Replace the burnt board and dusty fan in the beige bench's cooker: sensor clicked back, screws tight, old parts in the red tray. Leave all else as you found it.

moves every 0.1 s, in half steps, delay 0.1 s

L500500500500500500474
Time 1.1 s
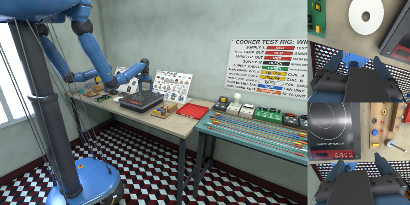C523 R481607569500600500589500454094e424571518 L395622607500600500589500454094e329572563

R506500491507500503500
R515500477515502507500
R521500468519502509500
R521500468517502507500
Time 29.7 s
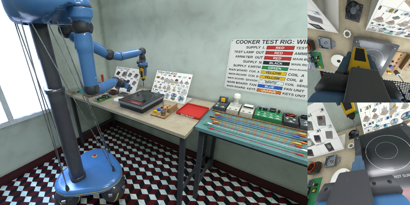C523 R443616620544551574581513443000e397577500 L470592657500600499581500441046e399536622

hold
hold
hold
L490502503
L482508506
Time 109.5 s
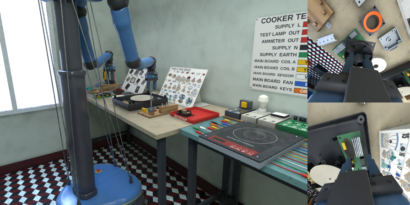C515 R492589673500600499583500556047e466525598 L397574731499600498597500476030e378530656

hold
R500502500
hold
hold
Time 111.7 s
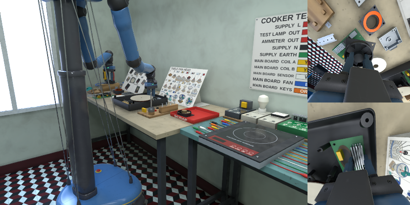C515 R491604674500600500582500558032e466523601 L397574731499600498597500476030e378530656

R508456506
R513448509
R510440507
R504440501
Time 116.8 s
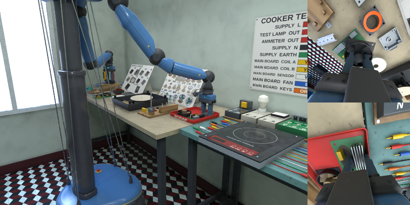C515 R578606559500600500558500419037e504517561 L397574731499600498597500476030e378530656

R501442498 L527500455502506501500
R501426498 L541500428502512501500
R500426497 L550502408500514500500
R502440497 L554502399501518498500
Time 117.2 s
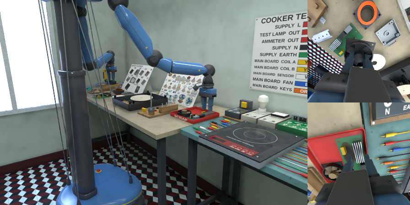C515 R578595559500600499558499419038e500520561 L402574722498600499596501471030e377532649

R501460498499500502500 L555500394500522497500
R500480500 L555500394498524499500
L556502395498526499500
R500498500 L558504397497530498500
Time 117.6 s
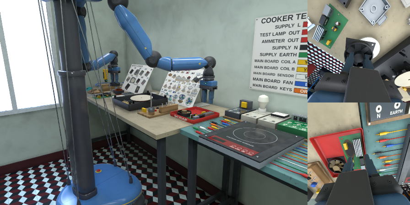C515 R579586559500600499558499419038e499520561 L415575699498600500590501457030e372533634

L561506396497534498500
L562506397497534498500
L561506399497534498500
L556508403500532497500
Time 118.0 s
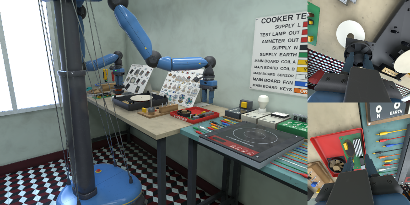C515 R579586559500600499558499419038e499520561 L428576676499600499577500436030e366533629

L549512410500530497500
R500500500 L537520426498524499500
L527526444498518499500
L517526465500510497500
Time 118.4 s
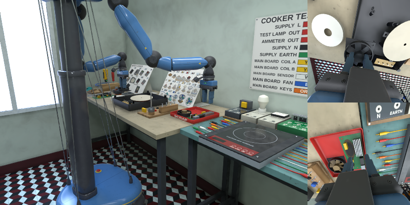C515 R579586559499600499558499419038e499520561 L439579657499600500561500421030e365533631

L509524484500504497500
L502516497498502499500
L500504500
hold
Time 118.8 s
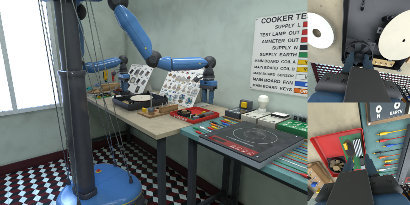C515 R579586559499600499558499419038e499520561 L441584652500600499557499418030e364533631

hold
hold
L500524497500498500500
L500548497499498502500
L498558499499498502500
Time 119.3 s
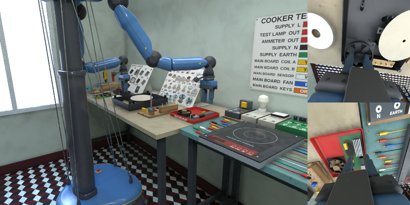C515 R579586559499600499558499419038e499520561 L441586652500600499557499418030e364533631

L498556499
L498546499
L500534500
L500524500
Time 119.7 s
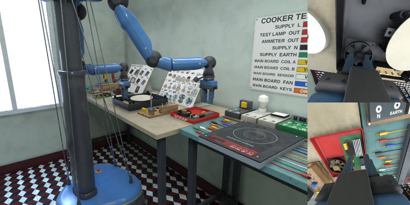C515 R579586559499600499558499419038e499520561 L441598652499600498558499419030e365533631

L500518500
L500510500
hold
hold
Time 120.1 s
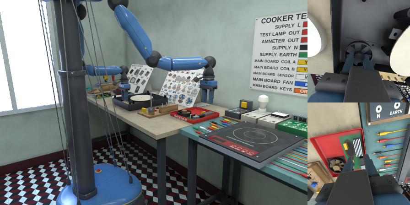C515 R579586559500600499558499419038e499520561 L441602652499600499558499419030e365533632

L500502500502500501519
hold
L498502499500500500500
hold
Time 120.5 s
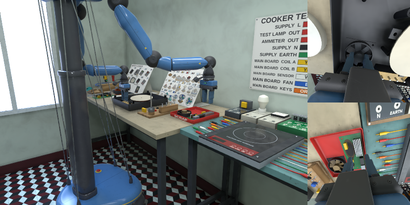C515 R579586559500600499558499419038e499520561 L441602652499600499558500419030e365533632

hold
hold
L500486500
L500462500
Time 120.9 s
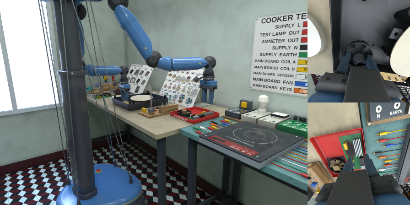C515 R579586559499600499558499419038e499520561 L441603652499600499558500419049e365533632

L500442500
L500432500500500500497
L495436507
L488448521
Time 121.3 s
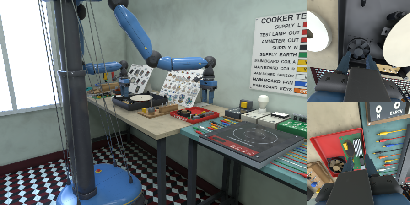C515 R579586559499600499558499419038e499520561 L441591652500600499558500419049e364533631

L470466543
L449482569
L433492585
L420500586502498501500
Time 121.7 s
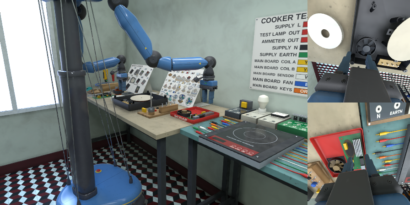C515 R579586559499600499558499419038e499520561 L434583661500600499558499418046e362533629

L414504584
L412508580
L414508581
L416508585502498501500
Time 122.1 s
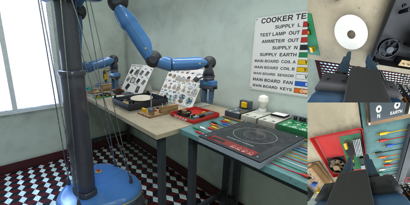C515 R579586559500600499558499419038e499520561 L416583679500600499559499419046e361532622

L420508590
L424510594
L428510596502500501500
L425508596
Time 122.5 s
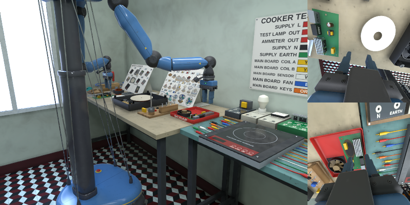C515 R579586559499600499558499419038e499520561 L398585698500600499559499419046e368533625

L425508589
L426508580
L433512568
L444518551
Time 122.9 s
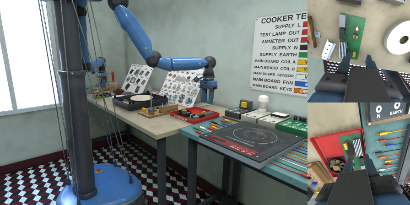C515 R579586559499600499558499419038e499520561 L381587718500600499559499419046e372533639

L460524533
L477526518
L490518508
hold
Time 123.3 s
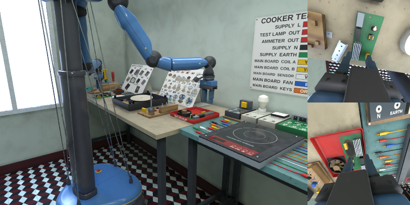C515 R579586559500600499558499419038e499520561 L372592726500600499559499419046e372532646

hold
L500500500
hold
hold
hold
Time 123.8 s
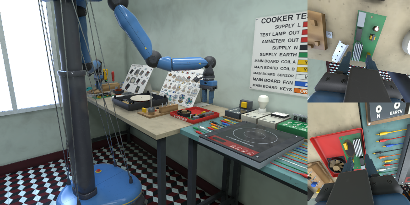C515 R579586559499600499558499419038e499520561 L372593726500600500559500419046e372532646

hold
hold
L499500502
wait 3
L497528500
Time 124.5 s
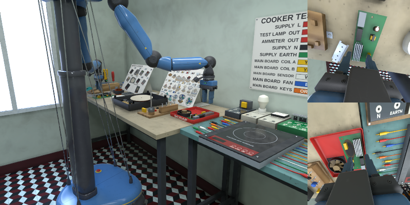C515 R579586559499600499558499419038e499520561 L372593726500600500559500420046e372532646

L497558500501498498500
L497564500
L498554503
L499530502
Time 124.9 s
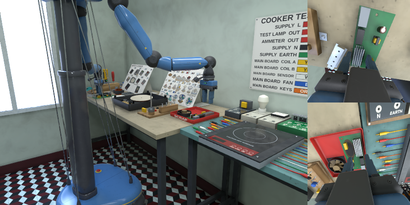C515 R579586559499600499558499419038e499520561 L371605726500600500560500420046e372532647

L500508500
hold
L501500498500502500474
hold
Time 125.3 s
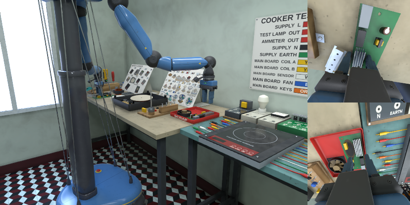C515 R579586559499600499558499419038e499520561 L371607727500600500560500420046e372532648

hold
hold
hold
hold
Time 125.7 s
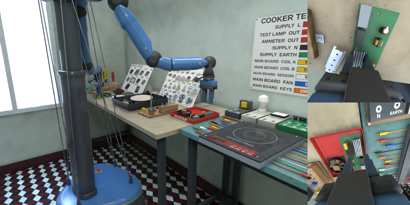C515 R579586559499600499558499419038e499520561 L371607726500600500559500420032e372532648

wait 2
L500478500
L500456500
L511444498500502500500
L529438493500508500500
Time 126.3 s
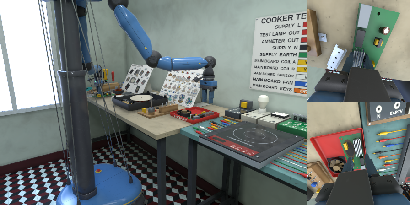C515 R579586559499600499558499419038e499520561 L371603726500600500559500420031e372532647

L560438484500518500500
L590442473498530499500
L606450464497536498500
L609458457497540498500
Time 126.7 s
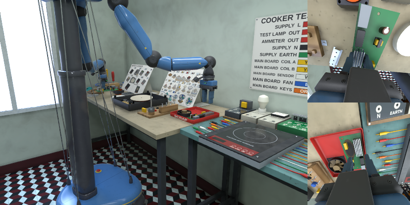C515 R579586559500600499558499419038e499520561 L384590723500600500548500412031e373533644

L611464451498546499500
L608470447498548499500
L610476445498552496500
L611482443498556496500
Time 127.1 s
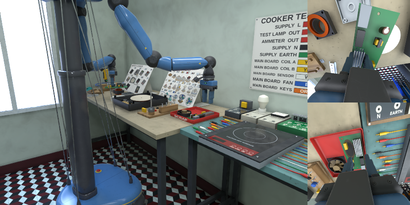C515 R579586559499600499558499419038e499520561 L408582713499600499516499401031e375533642

L612490444500558497500
L616496447500560497500
L616498450498558496500
L615500451498554496500
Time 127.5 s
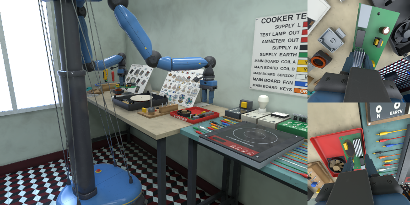C515 R579586559500600499558499419038e499520561 L433579701499600499472499404031e380532643

L617502452501550496500
L620502455500546497500
L619502456500538497500
L617500455500532497500
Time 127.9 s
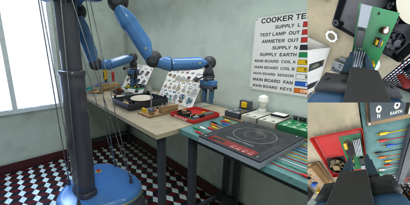C515 R579586559500600499558499419038e499520561 L459580690500600499438499422031e393530647

L611500456500528497500
L603500458501524498500
L585506462500518500500
L566510468500514500500
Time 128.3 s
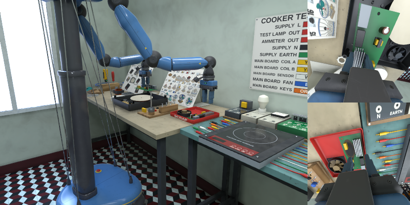C515 R579586559499600499558499419038e499520561 L483581681500600500422499437031e410523650

L542516478
L520520489500504497500
L507512497
hold
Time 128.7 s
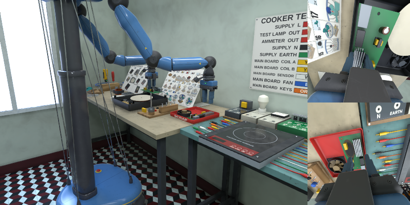C515 R579586559499600499558499419038e499520561 L493585676499600500418499443031e418519650

L500498500
hold
hold
hold
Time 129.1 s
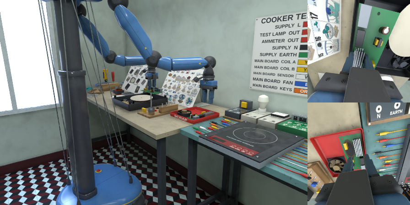C515 R579586559499600499558499419038e499520561 L493585676500600500418500443031e418519650

L502520501499500502500
L502542501499500504500
L497548498
L492544494
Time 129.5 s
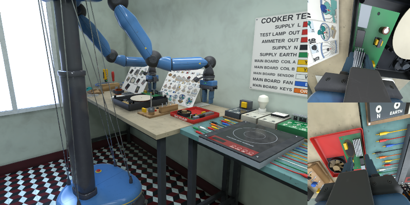C515 R579586559500600499558499419038e499520561 L494592676498600500418498443031e421517650

L489538492
L490528493
L493514495
hold
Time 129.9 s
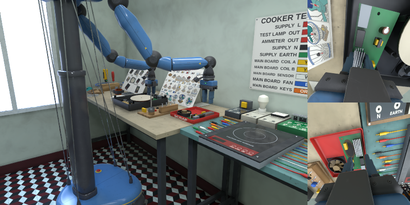C515 R579586559499600499558499419038e499520561 L492600675498600500418498443031e421517650

hold
L500498500
hold
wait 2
L498508499
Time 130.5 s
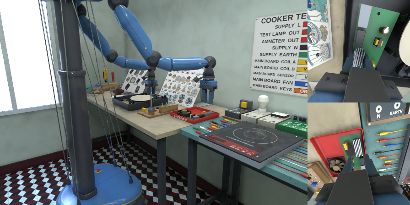C515 R579586559499600499558499419038e499520561 L492600675498600500418498443031e421517650

L497518500
L500518500
L500514500
hold
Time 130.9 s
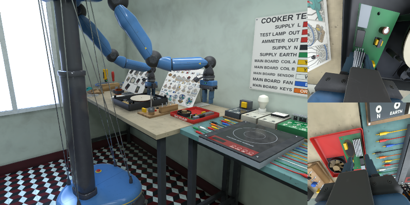C515 R579586559499600499558499419038e499520561 L492604675498600500418498443031e422516651

hold
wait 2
L499502502502500501515
hold
hold
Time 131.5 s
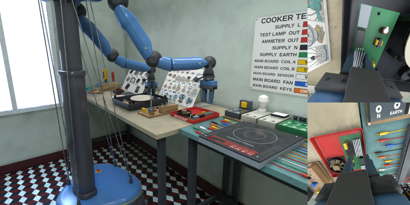C515 R579586559500600499558499419038e499520561 L492604675499600499418498443031e422516651

hold
L500500500
hold
R488498506500496497500 L500486500
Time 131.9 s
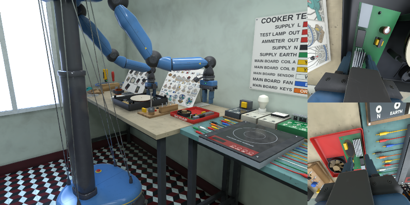C515 R579586559499600499558499419038e499520561 L492604675498600500418498443046e422516651

R469498520500486497500 L500464500
R445498537501476496500 L498440499500500500489
R420496551499466494500 L498424499
R404494560499460494500 L492424494
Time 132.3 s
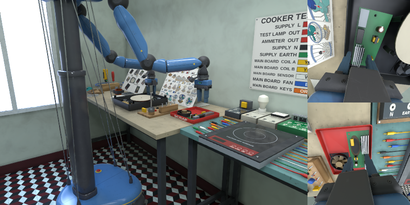C515 R570585564503600499569497427038e491525563 L492595675498600500418498443046e419518650

R396494564501456496500 L477440484503500500500
R396496564500452497500 L454460468
R397498562501450498500 L427478454504498498500
R399498564502450501500 L412490448507498497500
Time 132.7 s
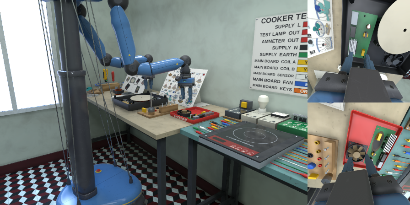C515 R548584578506600500589494455038e468532565 L485583670499600502418500443035e411523646

R400500566502448501500 L410496447
R405502565500446503500 L423504456503502500500
R411504567502446504500 L440518467
R414504567502446504500 L461528480
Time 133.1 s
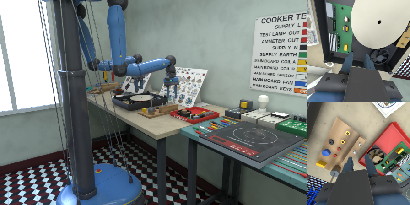C515 R526584592505600502600495494038e451533562 L467583659501600506418504443035e391531638

R414502567500446503500 L482530490
R412500566500446503500 L493522495
R412502563503448502500
R420508554503454502500
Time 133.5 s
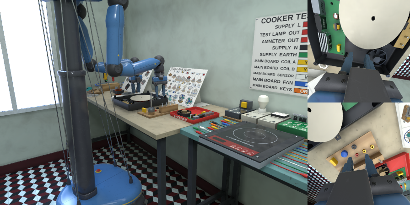C515 R507584606502600504594496534038e443532555 L463588657500600505418503443035e385532636

R434514542502462501500
R453522528502474501500
R474526516502486501500
R488520506502494501500
